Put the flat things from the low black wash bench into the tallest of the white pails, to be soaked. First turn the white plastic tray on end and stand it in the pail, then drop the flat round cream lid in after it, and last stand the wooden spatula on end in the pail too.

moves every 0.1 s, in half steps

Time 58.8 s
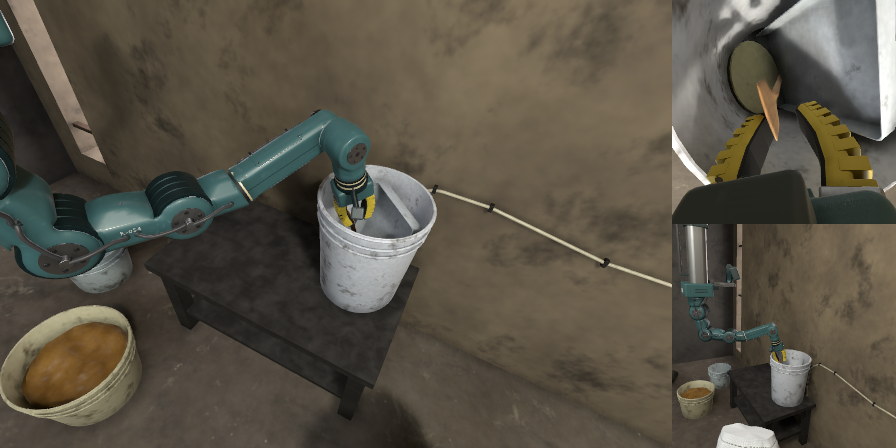C544 R525631396523595523589470535027e446596354

R494434499
R493428496499500502500
R493426496499500502517
R492424498498500503500
R490420497497498505540
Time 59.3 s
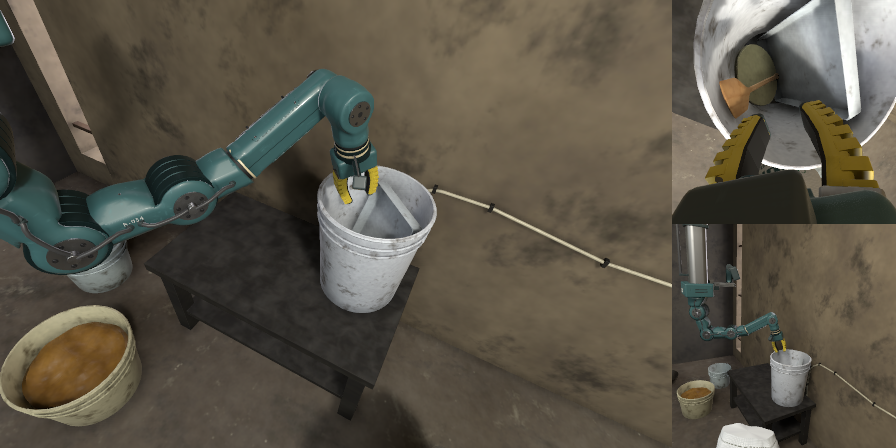C544 R523612395522595523589471535041e448588355

R490412497496498507535
R492410498497500510537
R492426498497500510500
R495448497
R495474497498500503500
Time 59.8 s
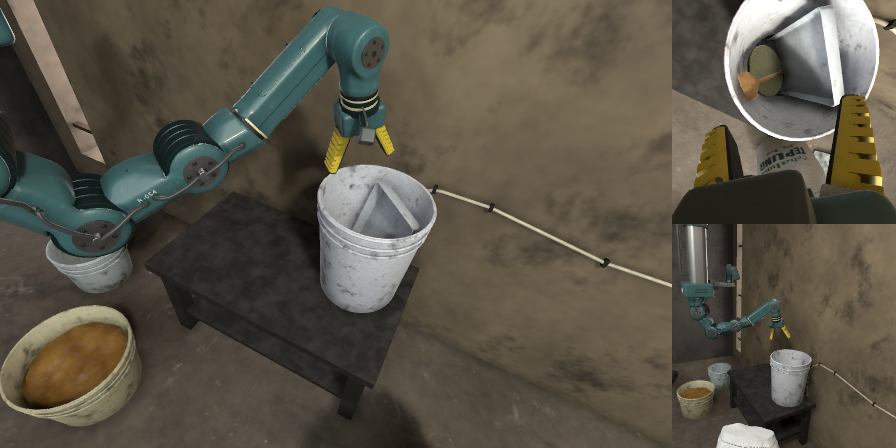C544 R521592395516597520591478536092e453575359

hold
R500500500
hold
hold
hold
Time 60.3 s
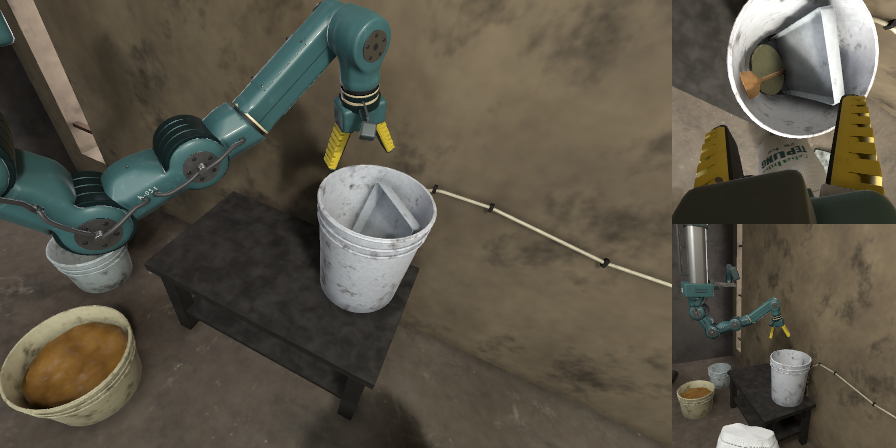C544 R521591394515597520591479536092e453574359

hold
hold
hold
hold
hold
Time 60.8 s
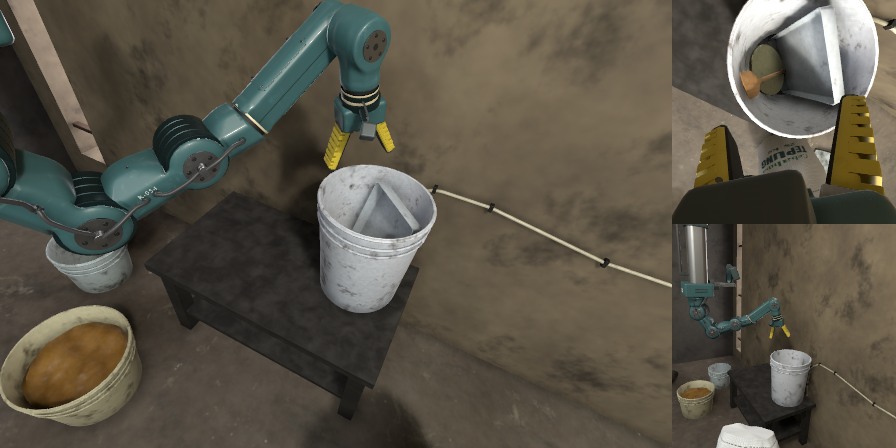C544 R521591394515597520591479536092e453574359

done
